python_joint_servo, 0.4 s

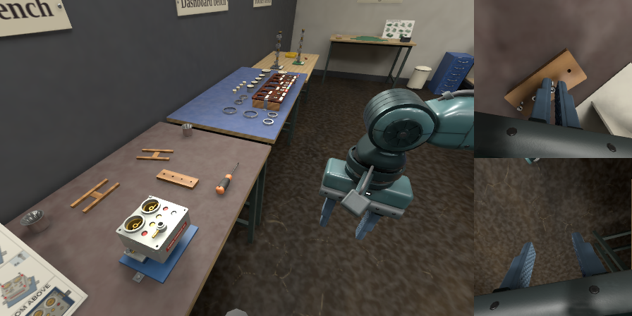R joints 112 54 -104 127 102 -85 -83, 351 -190 264, 0 1 -100, 43 90 1, 50. L joints 55 80 -82 63 98 -64 -16, 357 642 47, 0 0 -100, 7 -100 0, 7. Torso joints 449. Base. Head 0 37. Camera 116 0 591, 80 0 -60, 0 -100 0
right.servo_j([1.953, 0.944, -1.824, 2.225, 1.782, -1.475, -1.457])
right.gripper.move(0.050)
left.servo_j([0.956, 1.403, -1.430, 1.091, 1.710, -1.113, -0.280])
left.gripper.move(0.007)
torso.move(0.449)
base.move(0.000, 0.000, 0.000)
head.move(-0.002, 0.646)

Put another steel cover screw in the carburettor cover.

right.servo_j([1.952, 0.945, -1.824, 2.224, 1.782, -1.475, -1.458])
left.servo_j([1.072, 1.444, -1.343, 1.194, 1.616, -1.301, -0.195])
left.gripper.move(0.000)
